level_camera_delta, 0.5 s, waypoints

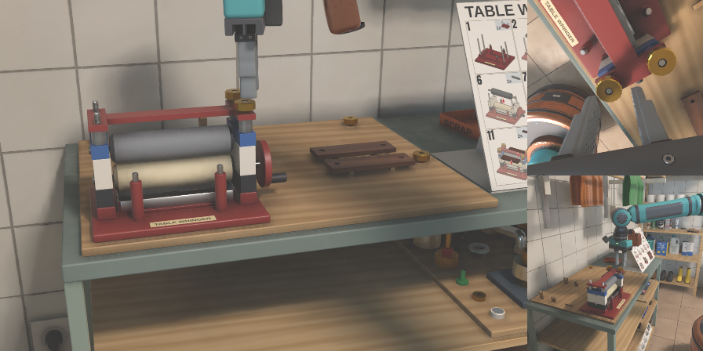R -20 202 878, 2 100 0, 5 0 100, 34. Camera 1149, 0 35 94, 100 1 0

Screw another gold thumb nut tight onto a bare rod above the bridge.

R650539623501481439504
